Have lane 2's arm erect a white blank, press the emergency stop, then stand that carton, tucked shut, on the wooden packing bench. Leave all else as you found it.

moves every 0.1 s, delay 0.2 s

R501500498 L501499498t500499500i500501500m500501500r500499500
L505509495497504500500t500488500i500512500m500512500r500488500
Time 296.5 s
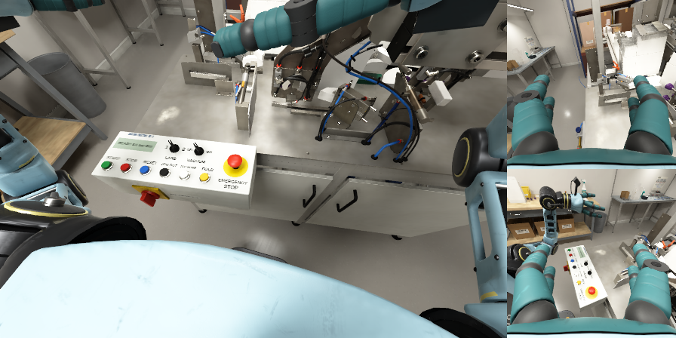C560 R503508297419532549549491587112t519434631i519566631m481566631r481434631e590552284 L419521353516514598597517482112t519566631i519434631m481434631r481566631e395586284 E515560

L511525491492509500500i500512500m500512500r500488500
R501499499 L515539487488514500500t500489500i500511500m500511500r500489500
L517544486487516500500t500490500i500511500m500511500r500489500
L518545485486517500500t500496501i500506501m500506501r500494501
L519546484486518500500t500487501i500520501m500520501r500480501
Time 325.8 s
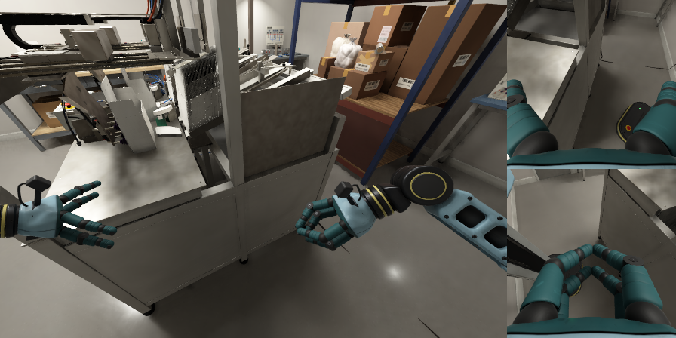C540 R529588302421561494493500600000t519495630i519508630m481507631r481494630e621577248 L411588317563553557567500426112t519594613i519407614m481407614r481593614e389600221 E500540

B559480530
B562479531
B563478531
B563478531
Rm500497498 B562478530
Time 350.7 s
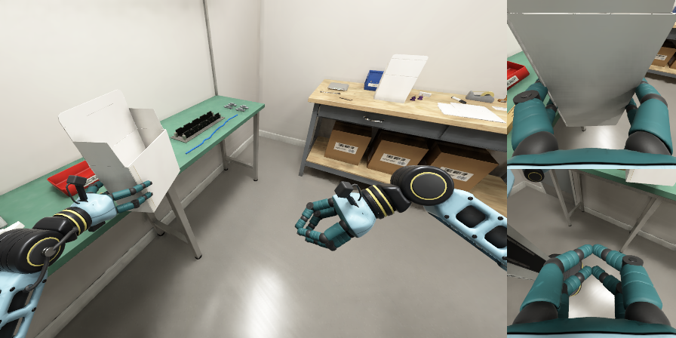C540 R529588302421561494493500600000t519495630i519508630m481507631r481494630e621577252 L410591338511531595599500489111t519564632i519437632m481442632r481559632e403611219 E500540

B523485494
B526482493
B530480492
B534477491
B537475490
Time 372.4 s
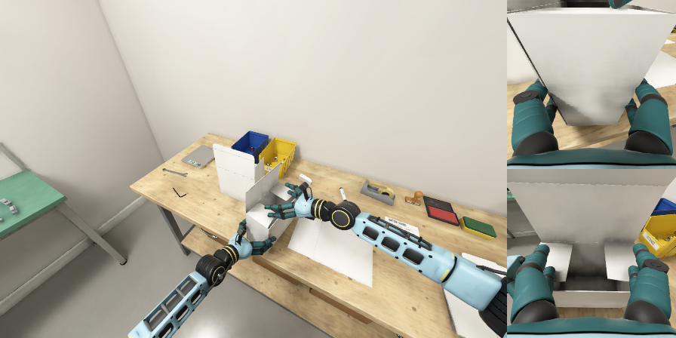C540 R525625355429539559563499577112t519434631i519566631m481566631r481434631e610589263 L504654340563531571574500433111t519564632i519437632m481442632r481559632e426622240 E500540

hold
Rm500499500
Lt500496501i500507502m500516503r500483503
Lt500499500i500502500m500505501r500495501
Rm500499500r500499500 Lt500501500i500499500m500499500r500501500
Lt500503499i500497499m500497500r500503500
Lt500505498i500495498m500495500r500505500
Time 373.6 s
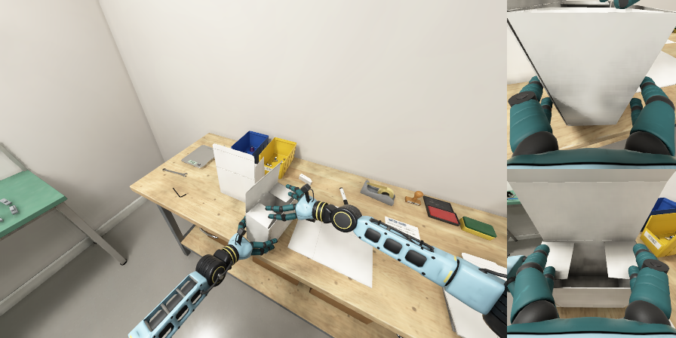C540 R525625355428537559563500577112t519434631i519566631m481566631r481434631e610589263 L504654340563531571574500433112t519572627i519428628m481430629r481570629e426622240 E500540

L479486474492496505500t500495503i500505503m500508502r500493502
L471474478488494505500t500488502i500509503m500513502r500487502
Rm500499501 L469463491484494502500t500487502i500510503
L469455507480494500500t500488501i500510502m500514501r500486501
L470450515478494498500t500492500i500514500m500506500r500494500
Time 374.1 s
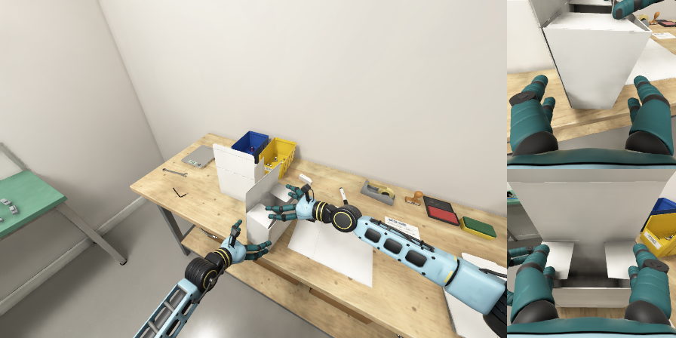C540 R525625355428537559563500577112t519434631i519566631m481566631r481434631e610589263 L497648333558542570577497437112t519563631i519434630m481438631r481563631e427622229 E500540

Rr500499500 L471448519478494497500i500512500m500505500r500494500e505500540
L472449519478494496500t500495500i500504500m500504500r500495500e505498548
L473456519479494494500t500498500i500501500m500502500r500497500e505495548
L474464520481492492500t500494501i500506501m500509501r500492501e505494544
L475472520483491489500t500499500i500503500m500502500r500499500e505493536
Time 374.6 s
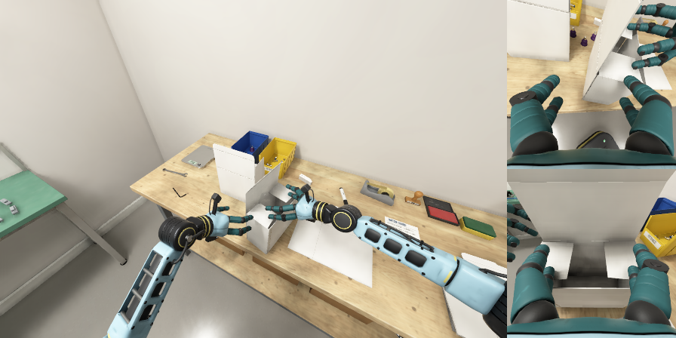C540 R525625355428538559563500577112t519434631i519566631m481566631r481433631e610589263 L484627340555561558582475449088t519552631i519448631m481448631r481552631e429623240 E500540

Rr500501501 L476478520484490487500e506493531
L481483522485489487500
L489486525486489488500
Rr500501500 L508492533488490490500m500499500
Rm500499500 L527497537491491492500
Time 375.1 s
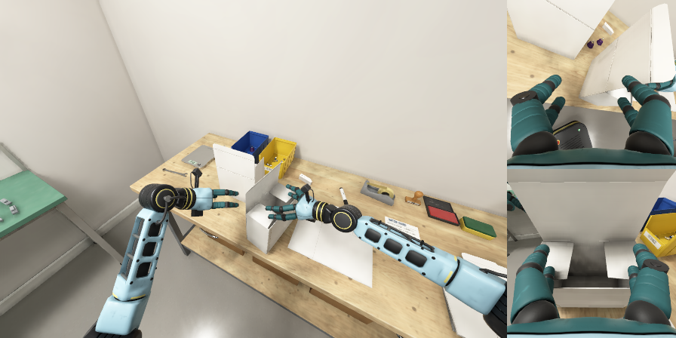C540 R525625354428538559563500577112t519434631i519566631m481566631r481433631e611589263 L474616350559564549581449471083t519550631i519451631m481451631r481550631e431620256 E500540

Rm500499500 L539500532496495493500e527489524
Rm500499500 L542502520502499492500e526495511
Rm500501500 L540503504509505491500e520503495
Rm500501500 L537504491513509491500e513509484
L535507486515511491500e510510480
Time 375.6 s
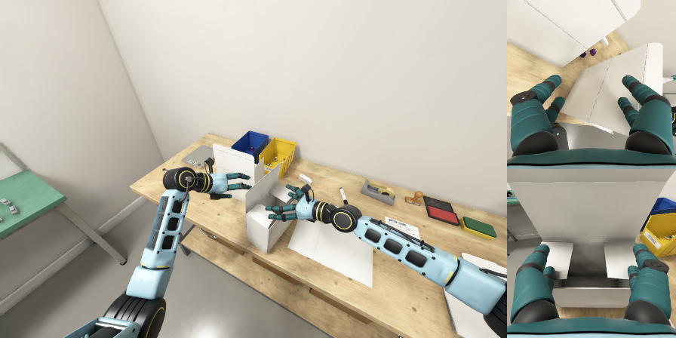C540 R525625354428538559563500577112t519434631i519566631m481565631r481433631e610589262 L487615362564561548575436482083t519550631i519450631m481450631r481550631e440615268 E500540

L533511487514510492500e509508482
Rr500501500 L532515491513509493500e509505486
L528516493511508494500e508503490
L519511495507506496500
hold
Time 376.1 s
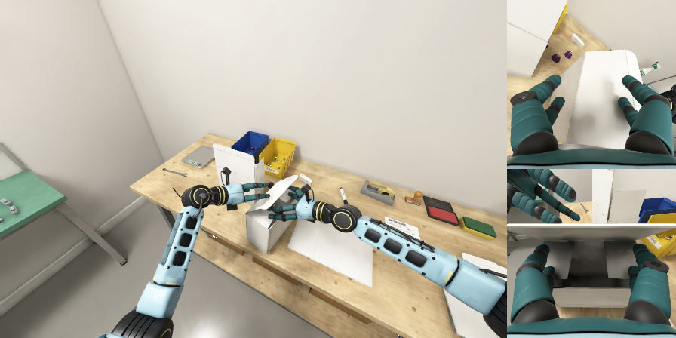C540 R525625354428538559563500577112t519434631i519566631m481566631r481434631e610589263 L503620358577542548562434458083t519550631i519450631m481450631r481550631e445618261 E500540

hold
Rr500501501
hold
R499500498
R503498495 L500500498
R508496489500501500500 L500500497501501500500
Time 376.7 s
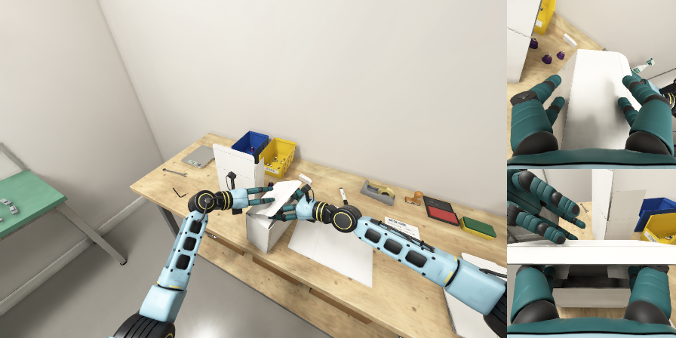C540 R525625354428538559563500577112t519434631i519566631m481566631r481434631e610589263 L507622358580538546558434453083t519550631i519450631m481450631r481550631e446619259 E500540

R520495478
R529495469
R528495470497500496500
R520495477493499491500r500499500 L500499498
R510494486489499486500
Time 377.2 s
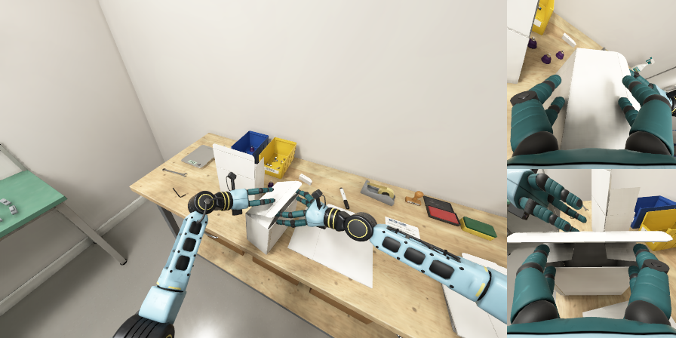C540 R533624346429538559564500577112t519434631i519566631m481566631r481435632e616585256 L507622357581538546558434452083t519550631i519450631m481450631r481551631e446619259 E500540

R505495492486500484500 L499500499501500501500
R503495495485500482500 L499500499
R503494495485501482500 L500500498502500502500
R502493494485500482500
R501493495485500482500e490498525 L500500497501500502500
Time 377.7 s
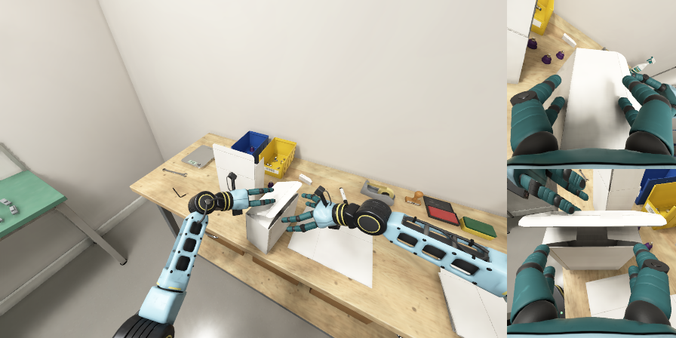C540 R538623341440563549564500577112t519434631i519566631m481566631r481434632e620577255 L507622357580538546559435451083t519550631i519450631m481450631r481551631e446619258 E500540

R500494497485500481500
R499494498485500481500
R497493499485500482500
R496493500485500482500 L499499499
R495493501485499482500
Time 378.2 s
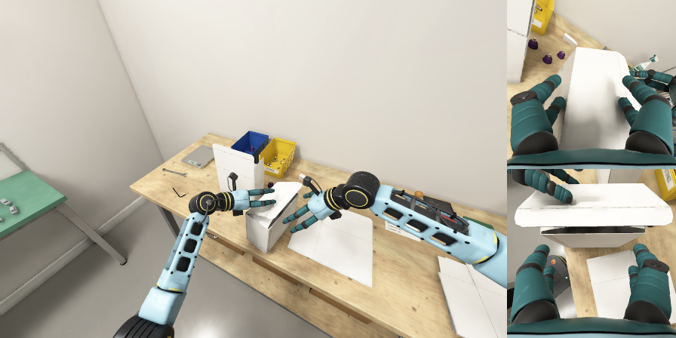C540 R539621339461586532564500577112t519434631i519566631m481566631r481434632e615576266 L508622356579539546560437451083t519550631i519450631m481450631r481551631e446619258 E500540

R494492502486499481500
R494492502486500481500
R493492502486500483500 L499499499
R491495504490500488500
R490497506
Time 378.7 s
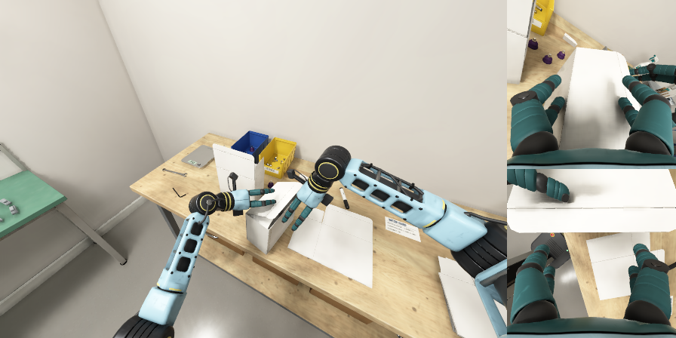C540 R538618340487599511564500577112t519434631i519566631m481566631r481434632e603575281 L508622356579539546560437451083t519550631i519450631m481450631r481551631e446619258 E500540

R490501506
R492504504
R495507502
R497511501
R498513500 L500499499501500500500
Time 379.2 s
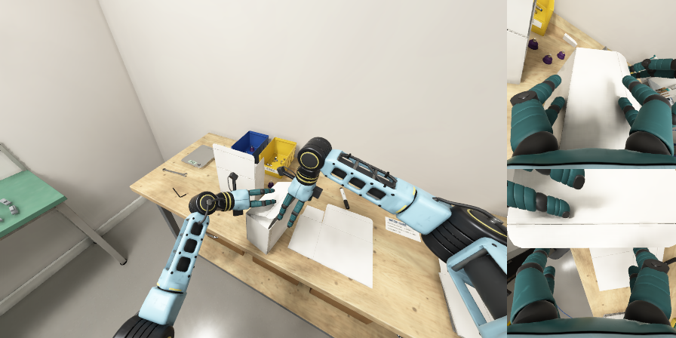C540 R535618342495600504564500577112t519434631i519566631m481566631r481434632e594574289 L508622356579539546560437451083t519550631i519450631m481450631r481550631e446619258 E500540

R497514500 L500500499
R496513501502500501500 L500500498501500501500m500502500
R495512502503500503500 L500500498501500502500
R495511502503500504500 L501500497502500503500
R495510503503500504500 L502501497504500504500m500503500
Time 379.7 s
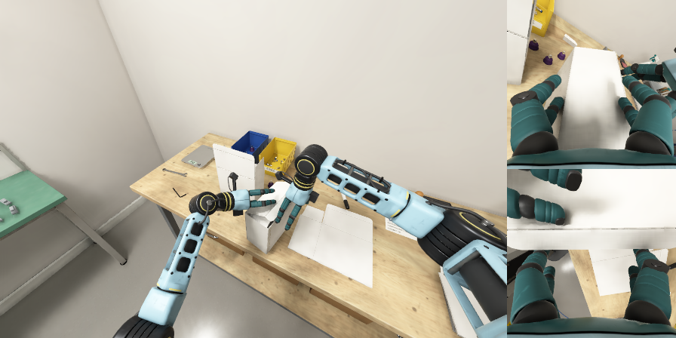C540 R534624343494600505564500577112t518434631i519566631m481566631r481434632e593576289 L508622356579539547561438450083t519550631i519450631m481448631r481550631e446619258 E500540

R496507502503500503500 L502502496505500506500
R496504501 L503503496507500507500m500503501
R497501501 L503503495508500509500m500503501
L504504495509500511500m500503501
L504504495509500511500
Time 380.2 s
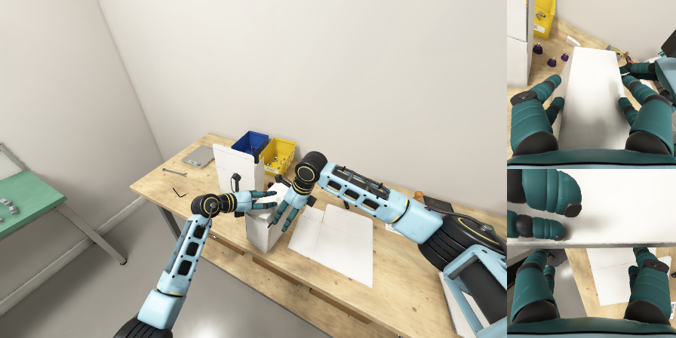C540 R532628345489599509564500577112t518434631i519566631m481566631r481434632e594578287 L509623356576542550565447446083t519550631i519450631m481449631r481551631e445619257 E500540

Ri500501500 L504504495508501510500r500499501
L503504496507501509500e502501497
R501498498t501500499 L502504496507500508500m500504500
R504498495501500502500 L502504497507500508500
R509497491503500504500e517497489 L502503497507500508500
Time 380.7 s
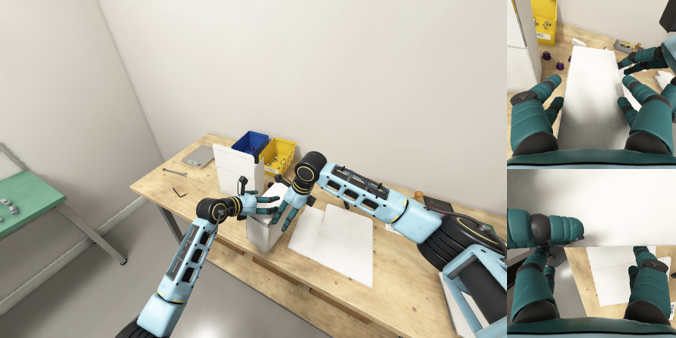C540 R532628345489599509564500577112t518434631i519566631m481566631r481434632e593578288 L510624354569547555572466440083t519550631i519450631m481449631r481549632e445620255 E500540

R516494485506500507500t501499500 L501503498506500508500
R522491480508500510500 L500503498506500507500m500500501r500500499
R528487475511500513500 L501503497506500507500m500498500
R530483473512500516500t500500501 L501502497505500506500
R530481473513500517500i500499500 L500501498503500504500
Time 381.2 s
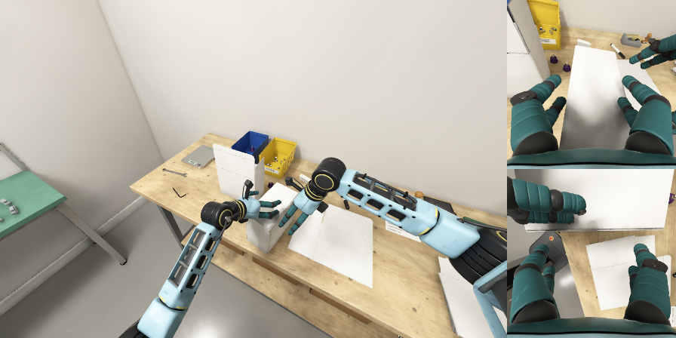C540 R538626340480596517564500577112t519433631i519567631m481566631r481434632e603578280 L511627354563549560575480437083t519550631i519450631m481452631r481550631e445621253 E500540

R527481476513500516500
R517486484509500511500
R507493493 Lr500499501
hold
hold
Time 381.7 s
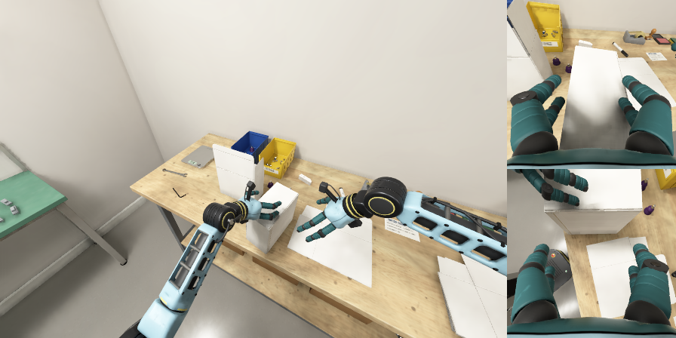C540 R549619331460585534564499577112t519433631i519566631m481566631r481434632e621570257 L511627354561549562576486437083t519550631i519450631m481450631r481551631e444621254 E500540

hold
hold
R507495502503500504500 L496489498r500497501
R514490505507500508500 L490477496
R518487508509500511500 L481469488501501503500r500498500e492501500
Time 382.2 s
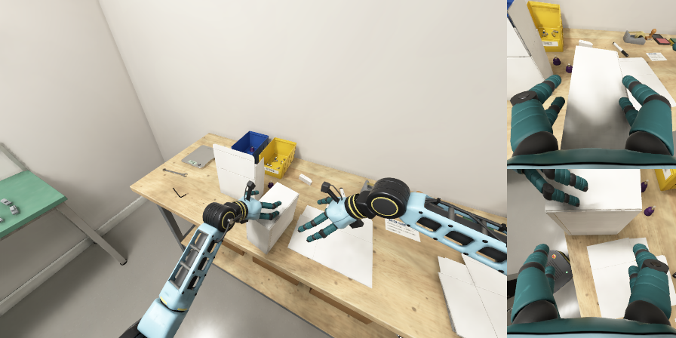C540 R549618331459585534564500577112t519433631i519566631m481566631r481434632e622569255 L511627354561550562576486437083t519550631i519450631m481450631r481551631e445621254 E500540

R519486508510500512500 L473471477501501506500r500500499
R519486509510500512500 L467474467501502508500
R518486508509500511500 L464477463501502509500
R512491506506500507500 L463477461500503509500r500501500e475502487
L465479463500503509500e477501489
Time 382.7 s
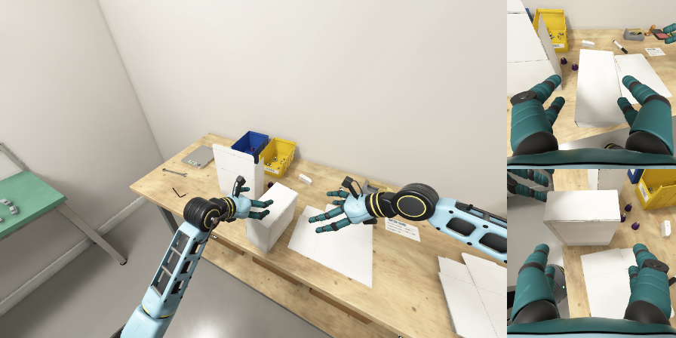C540 R557612335446571545564500577112t519433632i519566631m481566631r481434632e625562246 L500615346558553562576492435083t519550631i519450631m481450631r481549631e439621252 E500540

R501499501 L476486475500502507500e485500493
L488494488
hold
L499500498499500500500
L499499498
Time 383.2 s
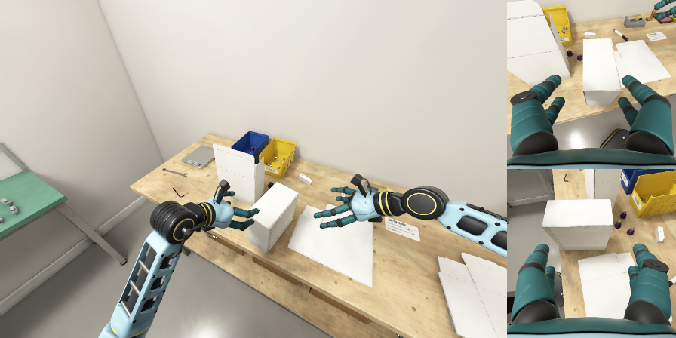C540 R560611337443567547564500577112t519433632i519566631m481566631r481434632e626560244 L490608334554558561575501433083t519550631i519450631m481450631r481550631e431622247 E500540

hold
L498499499
hold
R498499498
hold
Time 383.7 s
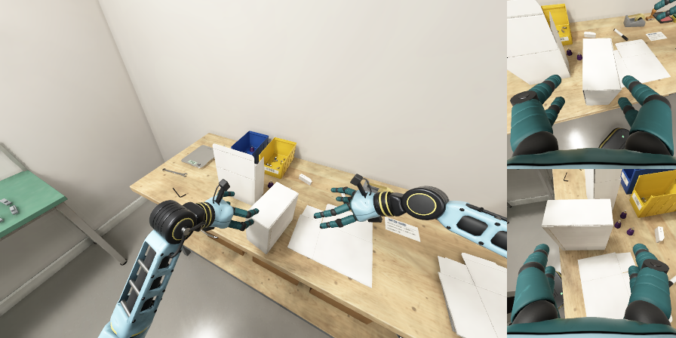C540 R560611337443567547564500577112t519433632i519566631m481566631r481434632e626560244 L490608334554559560575500433083t519550631i519450631m481450631r481550631e431622247 E500540

hold
hold
hold
hold
hold
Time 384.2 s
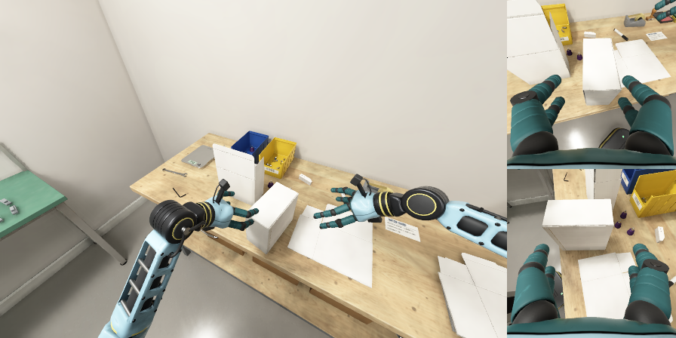C540 R559611337443567547564500577112t519433632i519566631m481566631r481434632e626560244 L490608334554559560575500433083t519550631i519450631m481450631r481550631e431622247 E500540

hold
hold
hold
hold
hold
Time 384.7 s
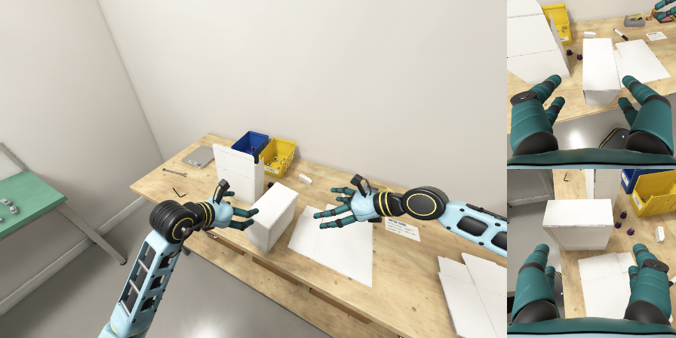C540 R559611337443567547564500577112t519433632i519566631m481566631r481434632e626560244 L490608334554559560575500433083t519550631i519450631m481450631r481550631e431622247 E500540

done
